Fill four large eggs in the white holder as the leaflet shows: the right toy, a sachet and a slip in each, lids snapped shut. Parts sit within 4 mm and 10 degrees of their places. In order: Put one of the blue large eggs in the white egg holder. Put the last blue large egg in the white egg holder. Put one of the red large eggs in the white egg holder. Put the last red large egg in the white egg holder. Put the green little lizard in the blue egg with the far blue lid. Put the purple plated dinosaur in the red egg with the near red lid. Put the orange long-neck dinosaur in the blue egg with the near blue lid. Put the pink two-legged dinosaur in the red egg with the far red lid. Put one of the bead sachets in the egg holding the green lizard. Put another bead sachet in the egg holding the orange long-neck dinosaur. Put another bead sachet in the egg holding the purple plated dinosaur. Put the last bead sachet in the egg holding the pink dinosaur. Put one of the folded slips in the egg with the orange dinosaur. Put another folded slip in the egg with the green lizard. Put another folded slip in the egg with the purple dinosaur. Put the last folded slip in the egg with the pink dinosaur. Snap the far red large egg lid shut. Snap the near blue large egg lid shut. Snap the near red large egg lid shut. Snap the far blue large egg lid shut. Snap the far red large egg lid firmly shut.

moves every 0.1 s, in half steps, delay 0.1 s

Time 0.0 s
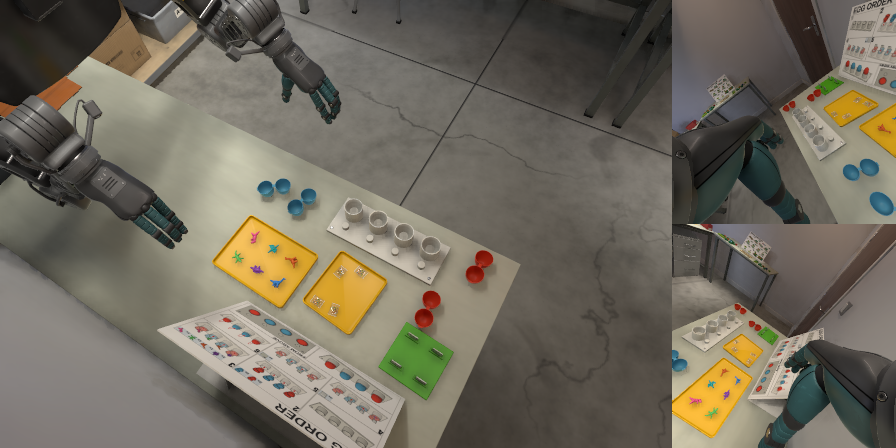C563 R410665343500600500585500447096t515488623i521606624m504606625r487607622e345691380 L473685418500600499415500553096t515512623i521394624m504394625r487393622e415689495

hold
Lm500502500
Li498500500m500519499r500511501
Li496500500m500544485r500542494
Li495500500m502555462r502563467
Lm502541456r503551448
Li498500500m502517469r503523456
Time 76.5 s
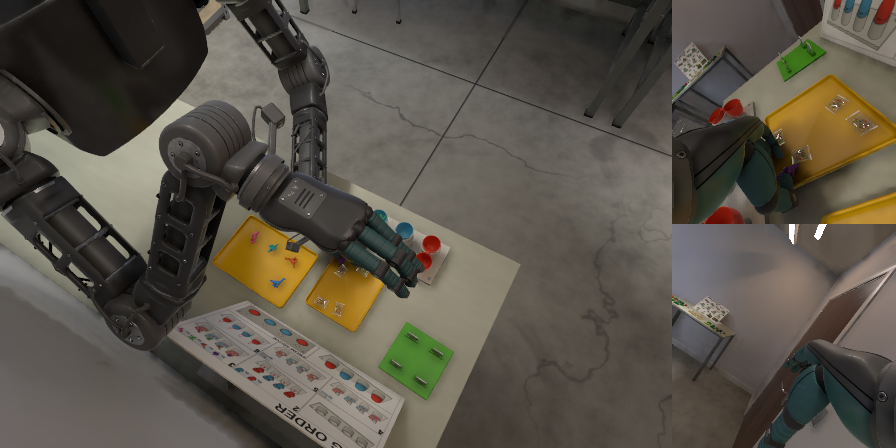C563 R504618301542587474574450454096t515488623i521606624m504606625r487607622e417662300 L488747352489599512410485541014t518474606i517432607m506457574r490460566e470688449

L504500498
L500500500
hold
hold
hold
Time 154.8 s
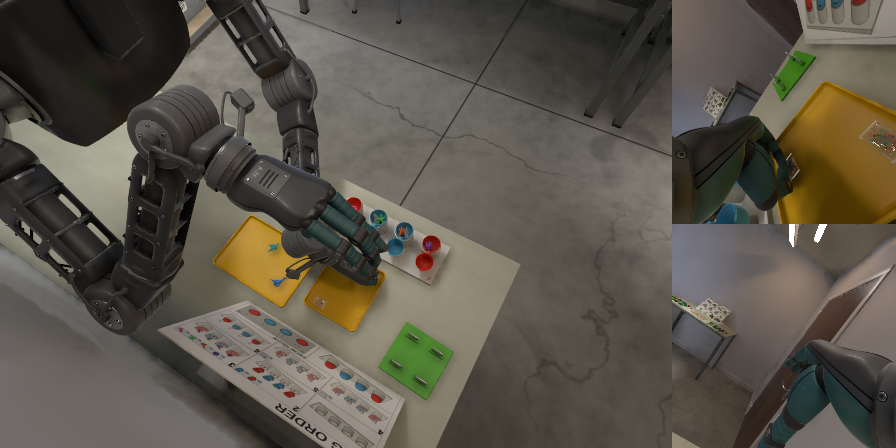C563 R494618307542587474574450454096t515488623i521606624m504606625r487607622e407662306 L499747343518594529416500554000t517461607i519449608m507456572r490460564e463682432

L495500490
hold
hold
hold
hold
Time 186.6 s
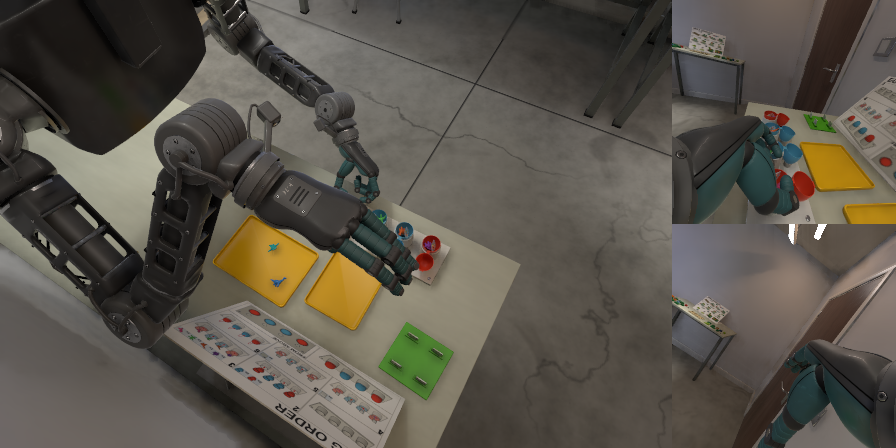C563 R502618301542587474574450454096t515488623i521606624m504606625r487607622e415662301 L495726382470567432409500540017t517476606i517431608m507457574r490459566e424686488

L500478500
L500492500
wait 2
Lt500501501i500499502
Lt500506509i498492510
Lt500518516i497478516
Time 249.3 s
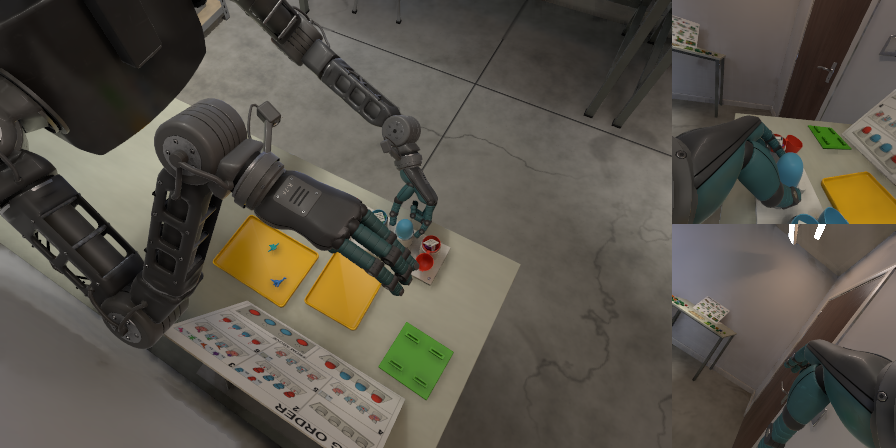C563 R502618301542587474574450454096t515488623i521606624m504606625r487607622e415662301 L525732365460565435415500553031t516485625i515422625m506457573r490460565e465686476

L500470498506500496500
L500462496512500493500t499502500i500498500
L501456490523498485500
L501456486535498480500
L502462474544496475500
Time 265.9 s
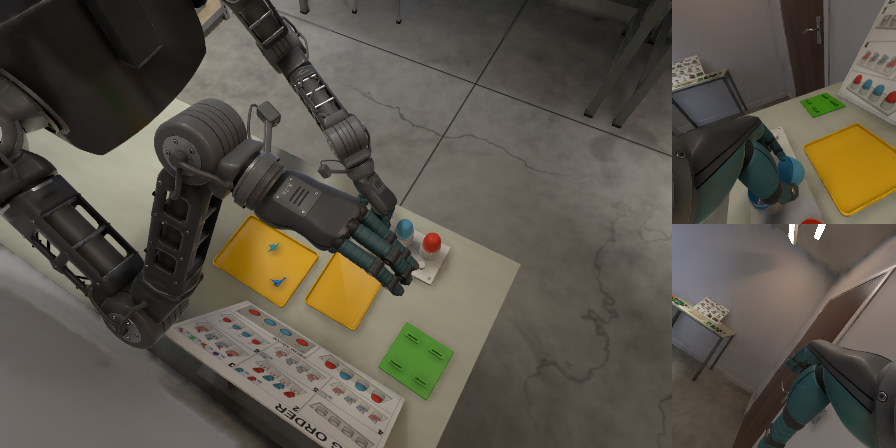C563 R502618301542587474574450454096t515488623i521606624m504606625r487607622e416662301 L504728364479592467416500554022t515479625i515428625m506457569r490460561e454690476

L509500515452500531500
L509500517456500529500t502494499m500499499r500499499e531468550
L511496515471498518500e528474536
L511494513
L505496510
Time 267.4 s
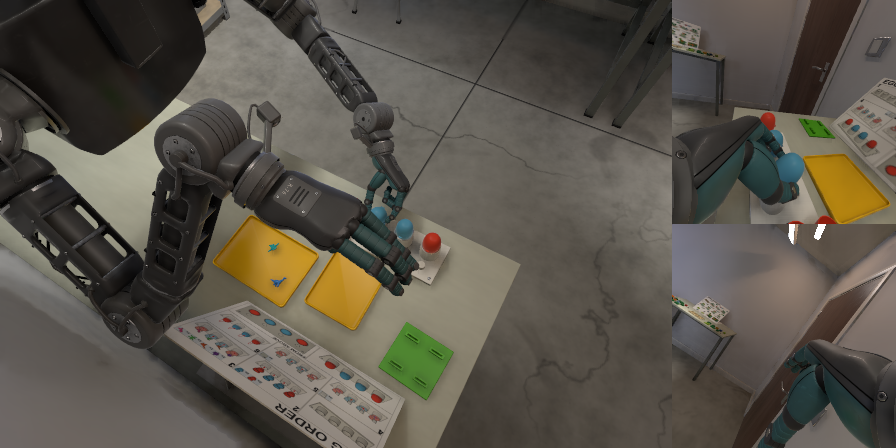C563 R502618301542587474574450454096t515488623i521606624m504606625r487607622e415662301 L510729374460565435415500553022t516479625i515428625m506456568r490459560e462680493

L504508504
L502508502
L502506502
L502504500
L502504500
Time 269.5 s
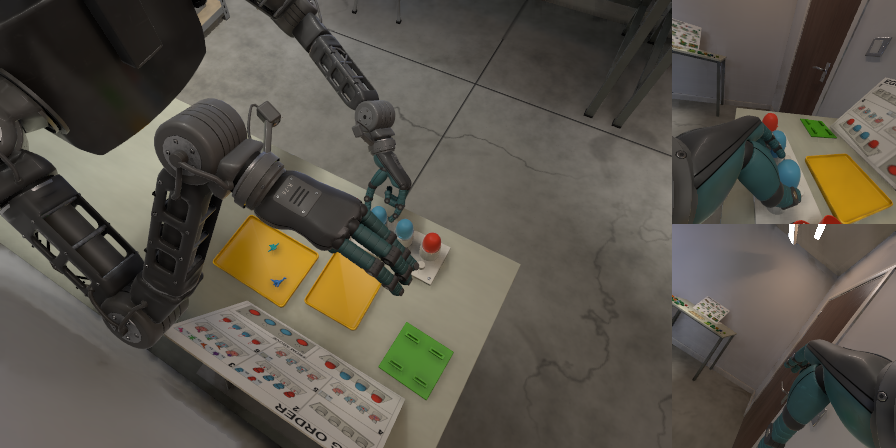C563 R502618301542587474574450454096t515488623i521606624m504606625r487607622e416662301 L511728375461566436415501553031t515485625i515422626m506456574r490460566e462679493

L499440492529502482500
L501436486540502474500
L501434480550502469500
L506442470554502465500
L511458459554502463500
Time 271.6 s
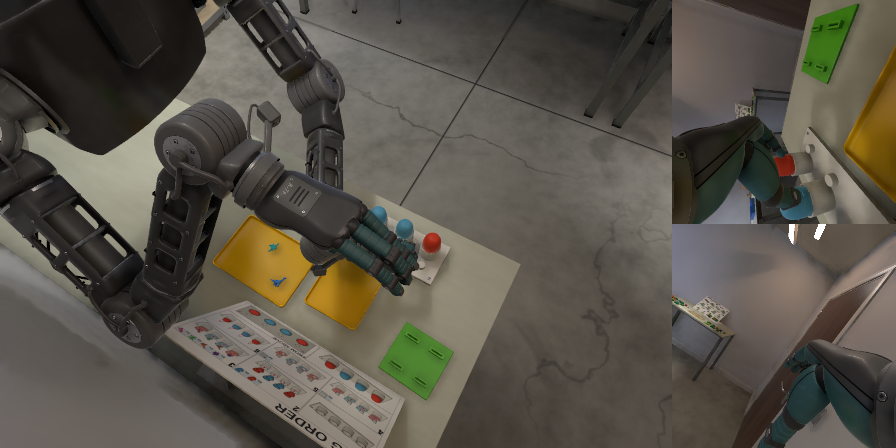C563 R503618301542587474574450454096t515488623i521606624m504606625r487607622e415662301 L520725349541570558419499558033t515486625i515420626m506456574r490460566e478678426

B497500500
B486500500
B470499501
B455499501
B446500501
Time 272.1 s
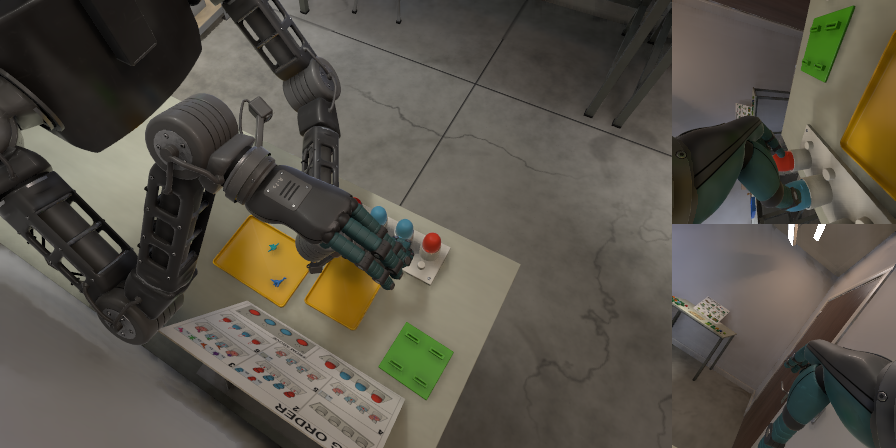C563 R500617303542587473573450454096t515488623i521606624m504606625r487607622e411662304 L518725350541570558418499558033t515486625i515420626m506456574r490460566e473678428

B443500501
B446499502
B454499501
B467500501
B482500500
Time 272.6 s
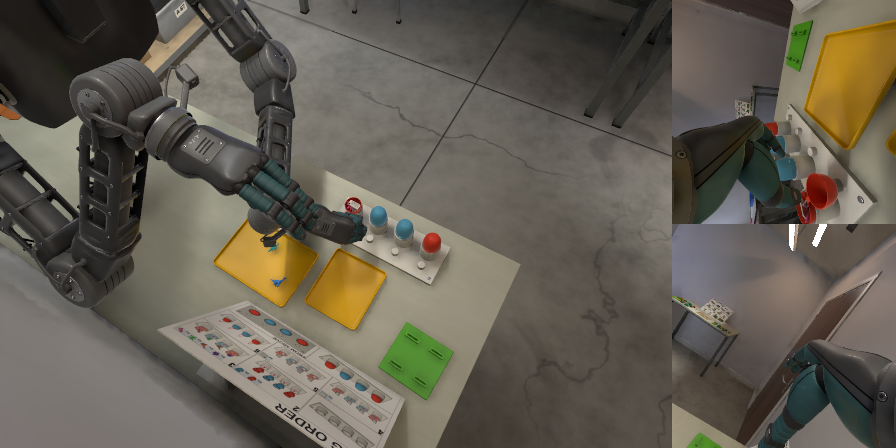C563 R474618320542587474574450454096t515488623i521606624m504606625r487607622e387662319 L491726367540571558418499558033t515486625i515420626m506456574r490460566e449678444

hold
hold
hold
hold
hold
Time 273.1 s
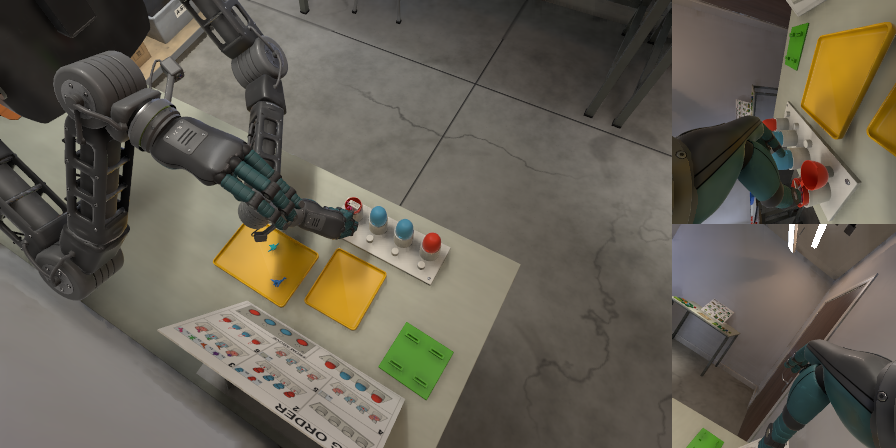C563 R471618322542587474574450454096t515488623i521606624m504606625r487607622e384662321 L488725369540570558418499558033t515486625i515420626m506456574r490460566e446678446

hold
hold
hold
L498510506498500498500
L497522512498502498500
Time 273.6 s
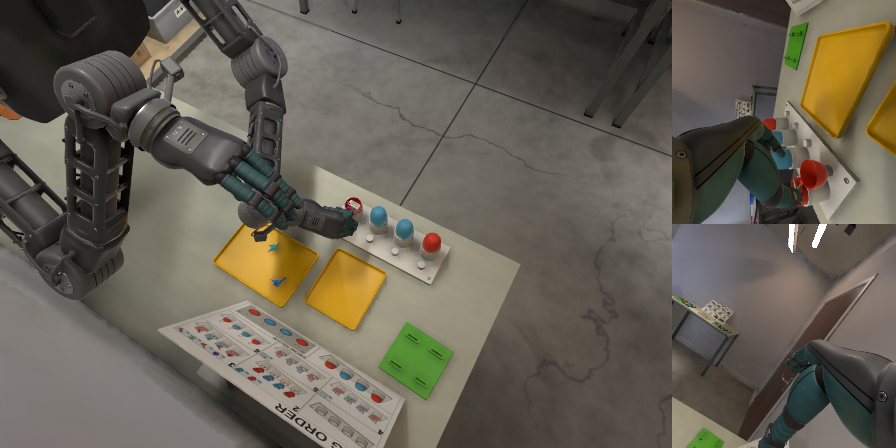C563 R470618322542587474574450454096t515488623i521606624m504606625r487607622e383662321 L488725369540571558418499558033t515486625i515420626m506456574r490460566e446678446

L497528514498502496500
L497528510498502496500
L498530504
L500528502
L500520500
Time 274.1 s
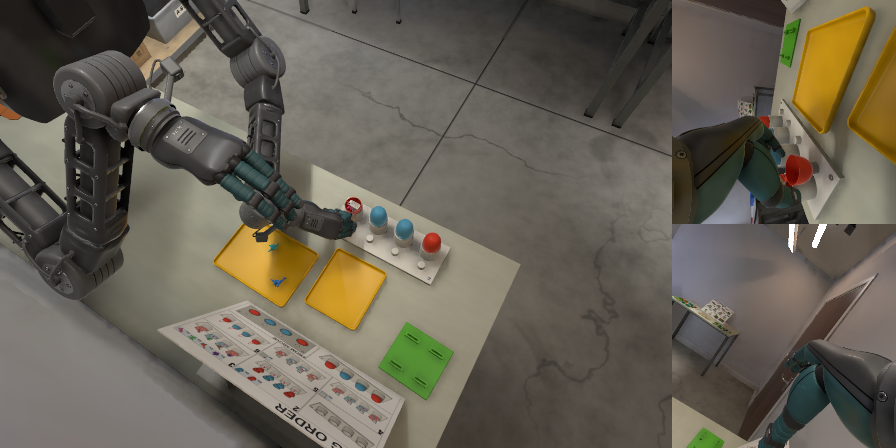C563 R470618322542587474574450454096t515488623i521606624m504606625r487607622e383662321 L487732372543570557419502559033t515486625i515420626m506456574r490460566e444680449

L498514500
hold
L500502500
Lt500495500i500505500
hold
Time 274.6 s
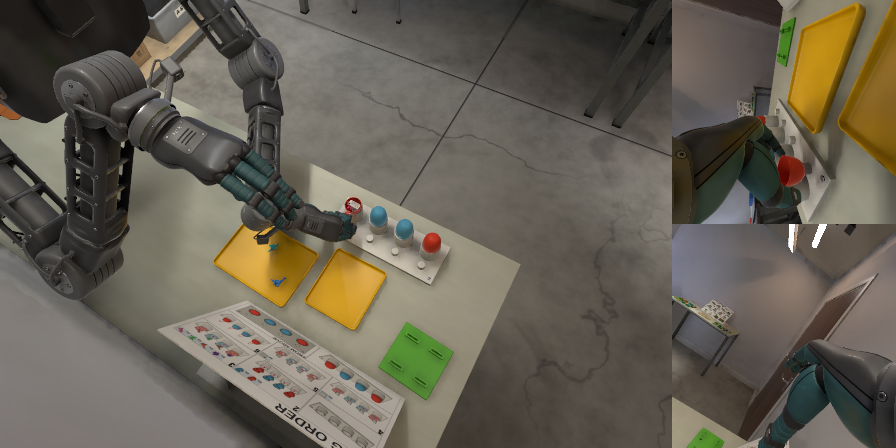C563 R470618322542587474574450454096t515488623i521606624m504606625r487607622e383662321 L487735372543570557419502559033t515486625i515420626m506456574r490460566e443680448

Lt499495500i500505500
Lt499495500i500506500
Lt500495500i500506500
Lt500495500i500506500
Lt500497499i500504499
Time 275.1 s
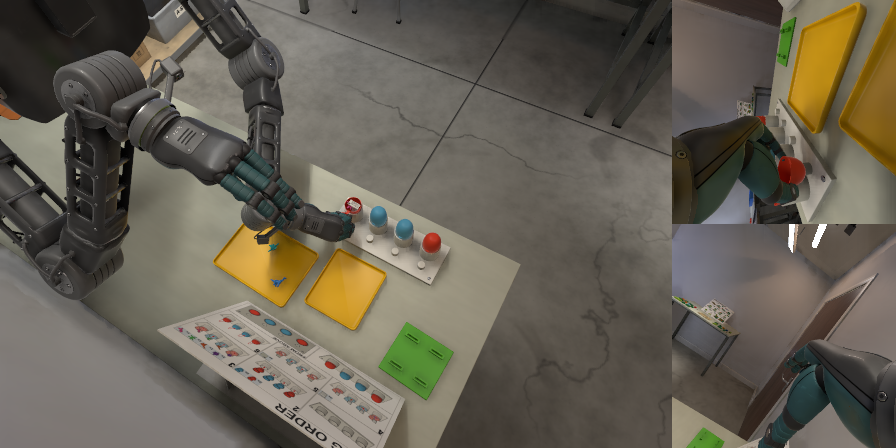C563 R470618322542587474574450454096t515488623i521606624m504606625r487607622e383662321 L487735372543570557419502559023t515480625i515427626m506456574r490460566e443680448

Lt501495499i501505499m500500498r500500498
Lm500500497r500500497
Lm500500497
Lt500495499i500504499m500500497r500500497
hold
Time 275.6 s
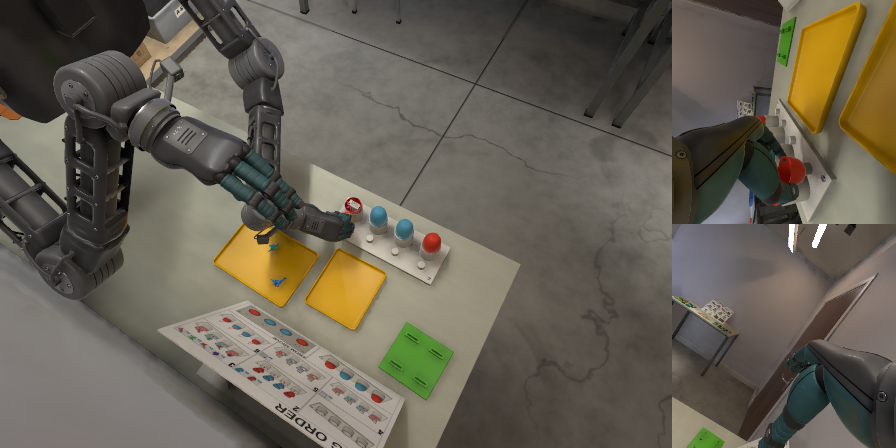C563 R470618322542587474574450454096t515488623i521606624m504606625r487607622e383662321 L487735372543570557419502559023t515479625i516428626m506456571r490460563e443680448

hold
L500496500490500505500t500496499m500500499r500499499
L500492500481500513500
L502490504473500520500
L504488504464500526500
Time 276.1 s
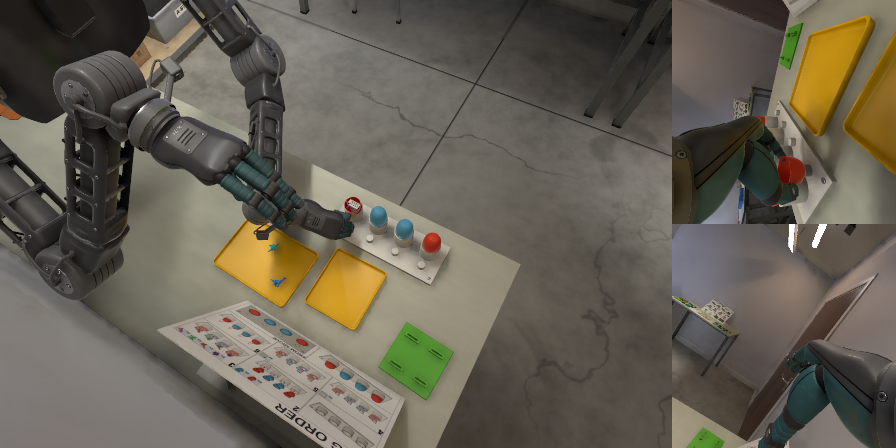C563 R470618322542587474574450454096t515488623i521606624m504606625r487607622e383662321 L487735372538578550419502558023t515479624i515428625m506456569r490459561e444681451

L506484506458498531500e514506565
L508482506454498533500
L509484509452498533500
L507486510450498535500
L507486512450498535500
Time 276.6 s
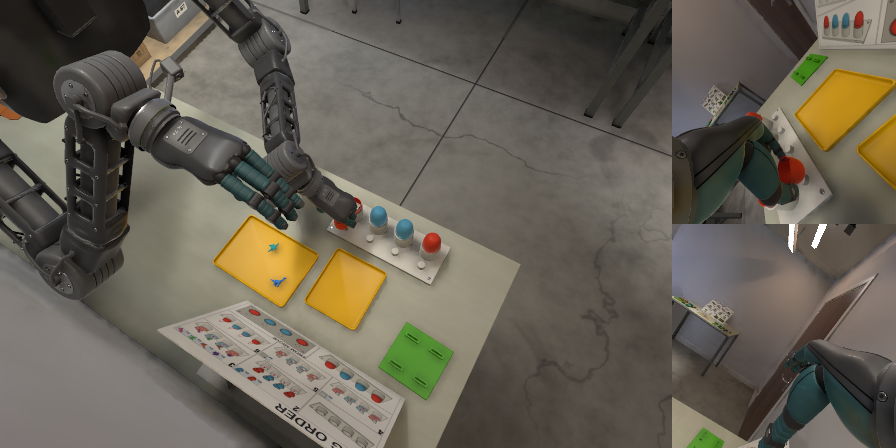C563 R470618322542587474574450454096t515488623i521606624m504606625r487607622e383662321 L488732372512598514418502557023t515479624i515428625m506456569r490459561e446683468

L511486513450498535500
L511490513450498535500
L511492515448498535500e496492566
L511494517448498535500
L513496519450498533500
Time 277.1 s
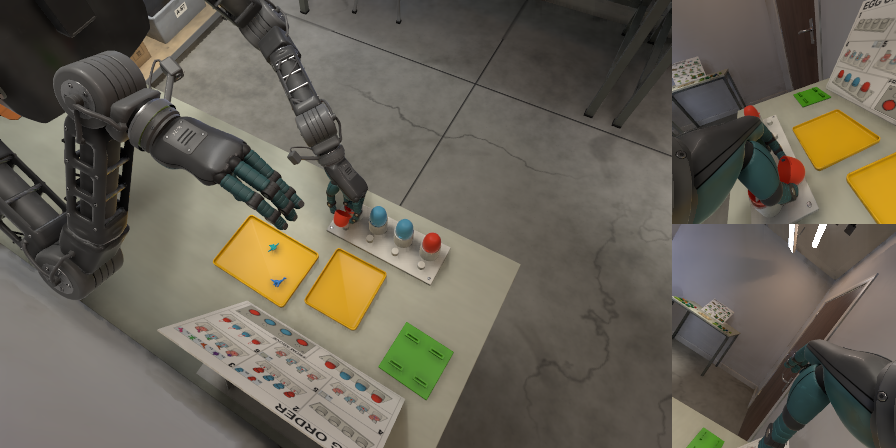C563 R470618322542587474574450454096t515488623i521606624m504606625r487607622e383662321 L489729373483595472416501555023t515479624i515428625m506456569r490459561e444683486

L511498517454498531500
L509498515460498526500
L511498515475498514500
L509498513
L507498510498500502500
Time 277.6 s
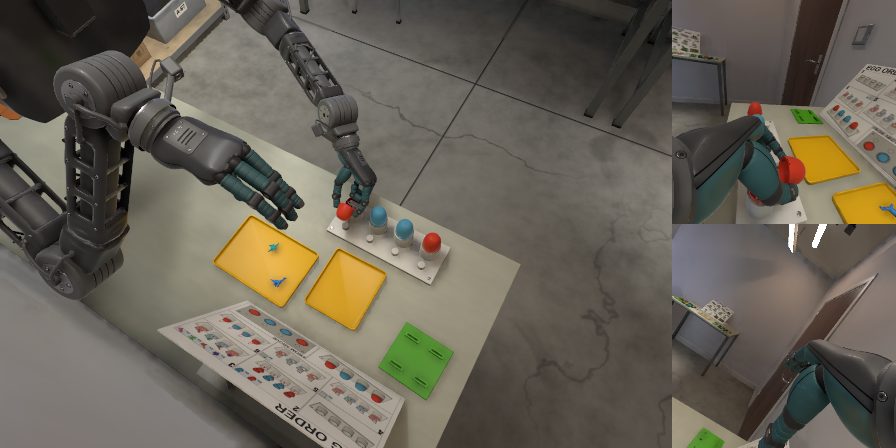C563 R470618322542587474574450454096t515488623i521606624m504606625r487607622e383662321 L491727377463571440415501553023t515479624i515428625m506456569r490459561e444680497

L507500510
L507502514
L507502514
L505504512
L507506510
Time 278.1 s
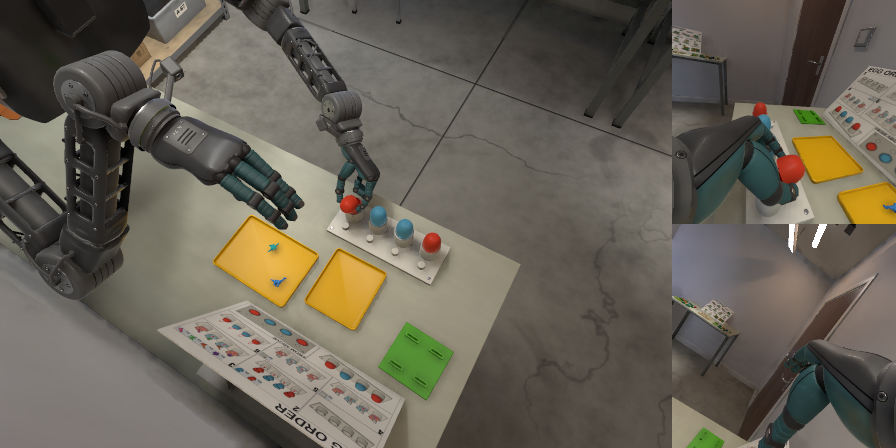C563 R470618322542587474574450454096t515488623i521606624m504606625r487607622e383662321 L493727380463571440415500553022t515479624i515428625m506456569r490459561e445678499

L507508510
L505510510
L505512508
L505512508
L504508506
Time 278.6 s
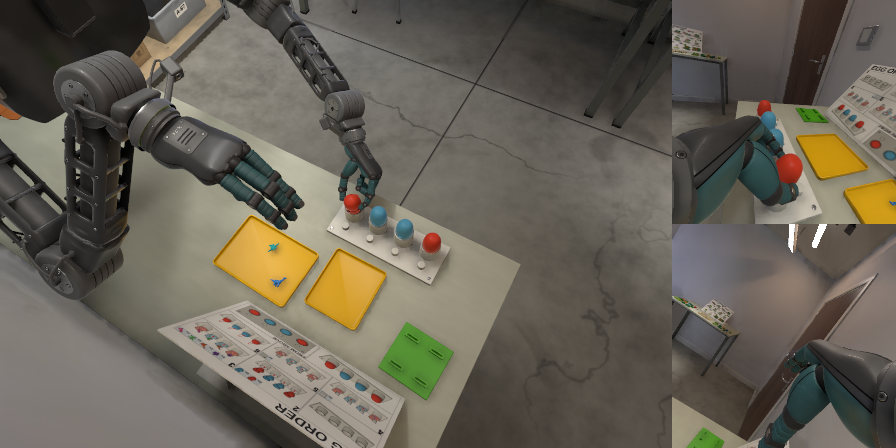C563 R470618322542587474574450454096t515488623i521606624m504606625r487607622e383662321 L495730383463571440415500553022t515479624i515428625m506456569r490459561e445678500

L502508504
L502508502
L502506502
L502504502
L500504502
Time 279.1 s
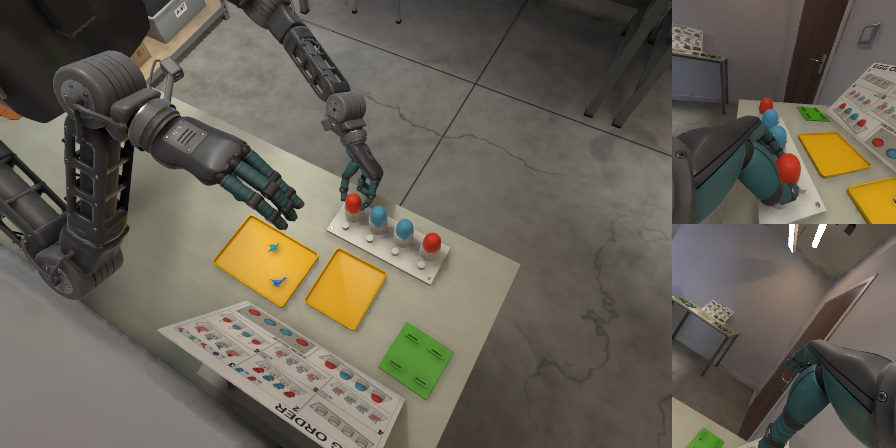C563 R470618322542587474574450454096t515488623i521606624m504606625r487607622e383662321 L495731384463571440415500553022t515479624i515428625m506456569r490459561e445678500

L500504502
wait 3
Lt499498500i500502500
Lt499500500i500501500
Lt500502500i500498500
Lt500504500i500496500
Lt500504500i500496500
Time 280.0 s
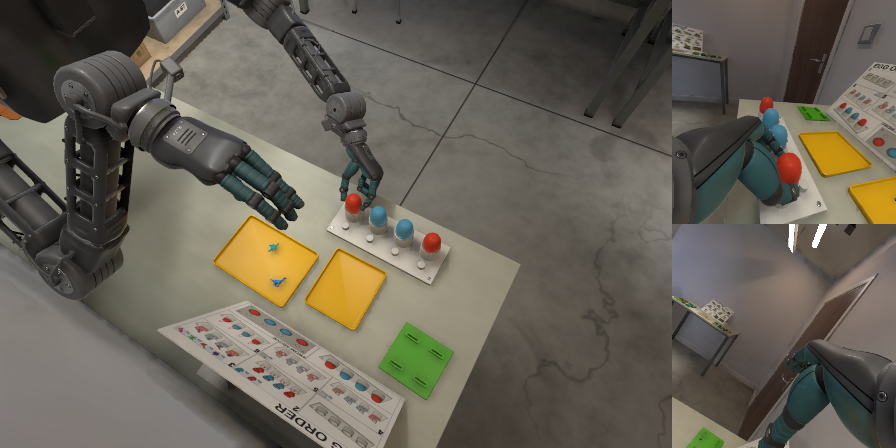C563 R470618322542587474574450454096t515488623i521606624m504606625r487607622e383662321 L495732384463571440415500553024t516480624i515427625m506456569r490459561e445678500

Li500496500m500500501r500500501
Lm500500503r500501503
Lm500500504r500501504
L500494498m500500504
L500486498r500500502
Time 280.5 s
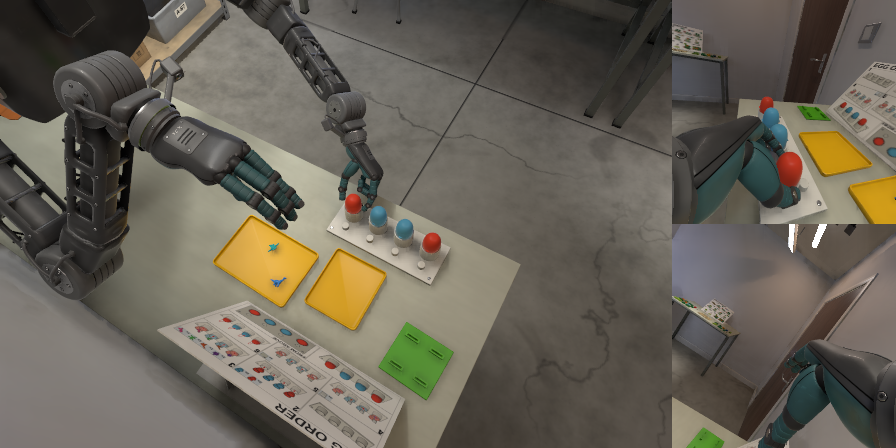C563 R470618322542587474574450454096t515488623i521606624m504606625r487607622e383662321 L495732384463571440415500553030t516484624i515422625m506456571r490460564e445678500

L500472500502502500500t499501500
L500458500504502498500r500500501
L506438498510502493500
L510418497519504487500
L524408494525508484500
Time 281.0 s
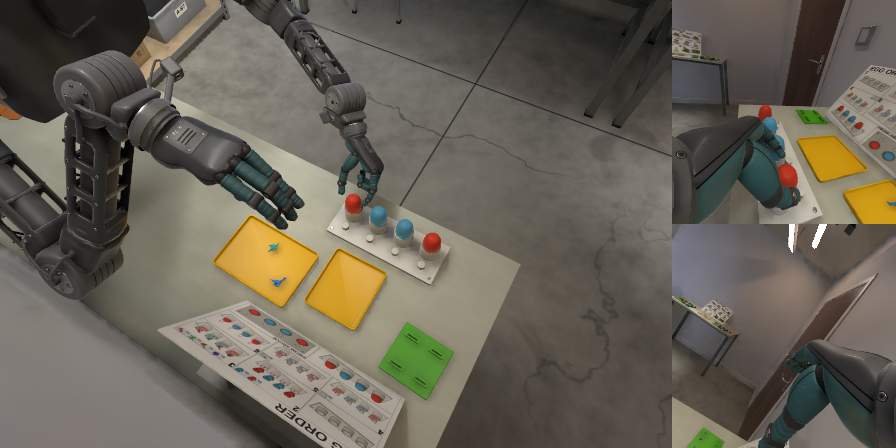C563 R470618322542587474574450454096t515488623i521606624m504606625r487607622e383662321 L496723384464574443416500554031t515485624i515422625m506456574r490460566e447676502

L543410493531510480500
L561422490536510474500
L577442489536510472500
L587464488536510472500
L595480488536510472500
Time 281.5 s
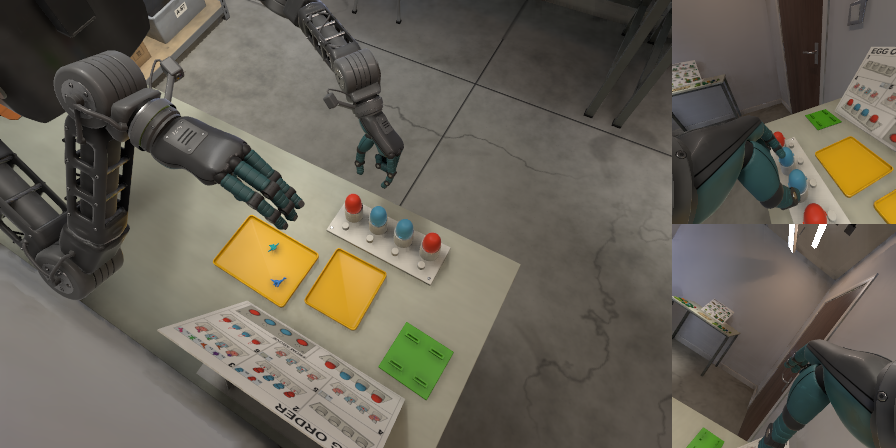C563 R470618322542587474574450454096t515488623i521606624m504606625r487607622e383662321 L509703383478593470420501560031t515485624i515422625m506456574r490460566e461667494

L595488488532510474500
L589492490527508478500
L573496493521506481500
L555498493513504487500
L532500496506502492500
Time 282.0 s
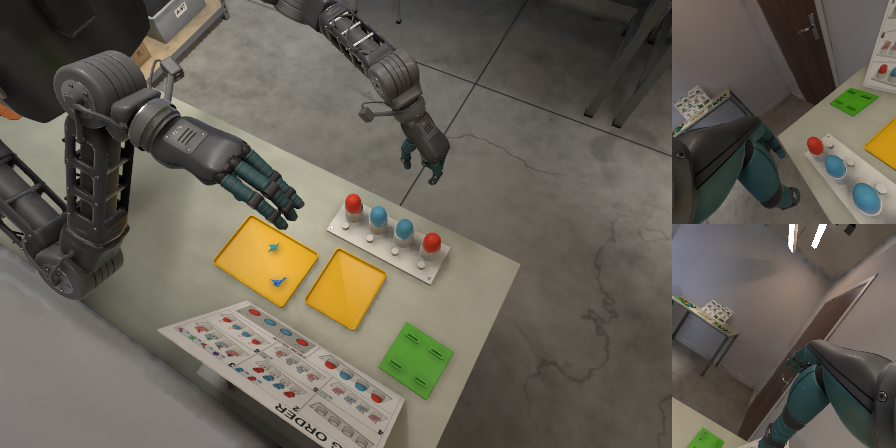C563 R470618322542587474574450454096t515488623i521606624m504606625r487607622e383662321 L534700381497600497426500567031t515485624i515422625m506456574r490460566e471659477

hold
L502500500
L500500502
hold
hold
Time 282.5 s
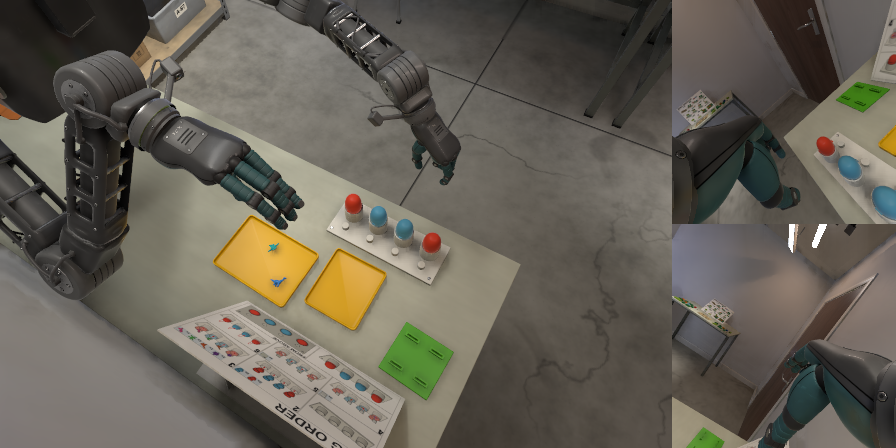C563 R470618322542587474574450454096t515488623i521606624m504606625r487607622e383662321 L538700381500600500426500567031t515485624i515422625m506456574r490460566e472657474

hold
hold
hold
hold
hold
